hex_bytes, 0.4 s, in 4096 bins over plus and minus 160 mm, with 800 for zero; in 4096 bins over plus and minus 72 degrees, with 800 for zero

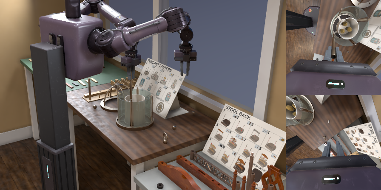R 219 622 1813, 0 100 0, 100 0 1, 18. L -64 666 1871, -1 100 0, 69 0 72, 13. Base. Camera 990, 0 38 92, 100 0 0

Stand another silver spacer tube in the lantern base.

7FB7FE7FE800800800D657FA8008BC7F7802674FF0800800800
